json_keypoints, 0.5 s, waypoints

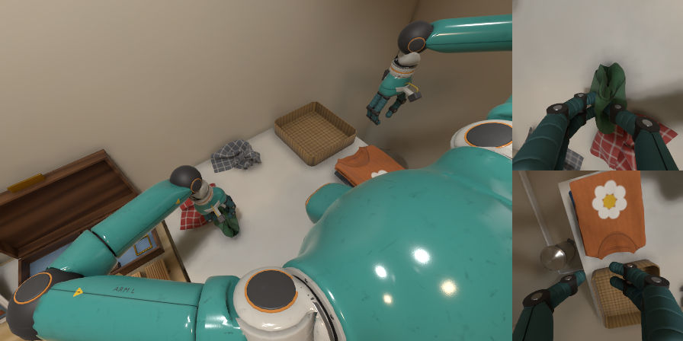R 318 -367 1020, -1 -1 -100, 17 98 -1, 33, tips 0 -26 145, 12 24 147, -12 25 146. L 377 191 875, 0 -25 -97, 1 97 -25, 3, tips 0 14 146, 12 -6 148, -12 -6 147. Base. Camera 1 254 1545, 55 -27 -79, -53 -85 -8
{"right": {"points": [319.1, -366.4, 1140.4, 313.8, -393.4, 1020.6, 323.1, -340.9, 1020.2], "thumb": [0.0, -25.8, 145.4], "index": [11.5, 24.5, 146.6], "middle": [-11.5, 25.0, 146.4]}, "left": {"points": [377.4, 220.9, 990.8, 377.3, 201.9, 871.8, 377.0, 179.7, 877.5], "thumb": [0.0, 14.1, 146.1], "index": [11.5, -6.1, 148.2], "middle": [-11.5, -5.7, 147.3]}, "base": [0.0, 0.0, 0.000]}

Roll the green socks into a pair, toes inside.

{"right": {"points": [319.3, -366.6, 1140.7, 313.9, -393.9, 1020.9, 323.2, -341.1, 1020.5], "thumb": [0.0, -26.1, 145.4], "index": [11.5, 24.6, 146.3], "middle": [-11.5, 25.8, 146.4]}, "left": {"points": [358.8, 280.9, 944.7, 367.3, 234.2, 834.0, 370.5, 216.9, 843.3], "thumb": [0.0, 1.5, 140.9], "index": [11.5, 5.8, 142.9], "middle": [-11.5, 4.9, 142.6]}}
